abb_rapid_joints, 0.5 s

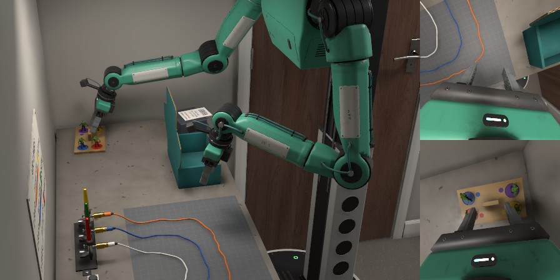R joints 23 20 -2 59 20 -57 -1, 682 -462 887, 42 -6 -90, -13 -99 0, 66. L joints -3 20 -32 120 14 -89 5, 400 122 980, 23 -16 -96, -56 -83 0, 60. Torso joints 923. Base. Camera 824 1594 1966, -24 -84 -49, -96 28 1
T_ROB_R: MoveAbsJ [22.5,20.2,-1.9,59.0,20.0,-57.2,-1.3], vmax, fine, tool0;
T_ROB_R: g_MoveTo 65.7;
T_ROB_L: MoveAbsJ [-3.2,20.4,-32.4,119.6,14.5,-89.0,4.8], vmax, fine, tool0;
T_ROB_L: g_MoveTo 60.4;
Set_torso [922.6];
Set_base [0.0,0.0,0.0];

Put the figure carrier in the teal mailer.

T_ROB_R: MoveAbsJ [27.6,18.8,-2.8,45.7,20.5,-49.2,-4.4], vmax, fine, tool0;
T_ROB_R: g_MoveTo 25.7;
T_ROB_L: MoveAbsJ [-3.3,20.4,-32.4,119.7,14.5,-89.0,4.8], vmax, fine, tool0;
